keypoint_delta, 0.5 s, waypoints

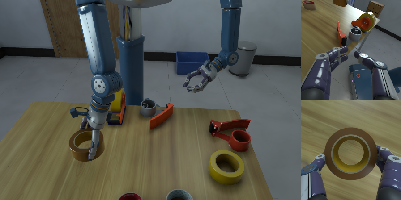R -209 567 509, -36 92 -14, -36 0 93, 106, tips 0 -63 146, 12 61 147, -12 61 147. L 182 571 860, -80 47 -38, -50 -16 85, 13, tips 0 16 145, 12 -14 146, -12 -14 146. Camera 671, 0 60 80, 100 -1 0

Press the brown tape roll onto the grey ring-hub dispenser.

R634498630480500518510499497t500526502i500477501m500478501 L470516483492472486493455476t500500500i500500500m500500500
